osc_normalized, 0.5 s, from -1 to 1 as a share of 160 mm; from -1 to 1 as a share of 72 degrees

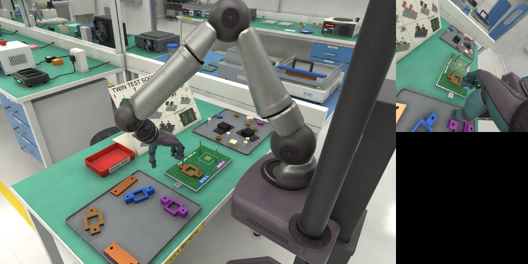R 423 125 132, 1 -1 -100, -15 -99 1, 68, tips 15 5 124, 21 88 126, 4 88 125, -13 89 122, -28 91 109. Base. Camera -96 616 680, 52 -67 -53, -79 -62 1

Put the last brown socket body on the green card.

[0.163, 0.647, -0.204, 0.008, 0.003, -0.092, -0.42, 0.000, 0.000, 0.000, 0.000, 0.000, 0.000, 0.000, 0.000, 0.000, 0.000, 0.000, 0.000, 0.000, 0.000, 0.000, 0.000, 0.000, 0.000]
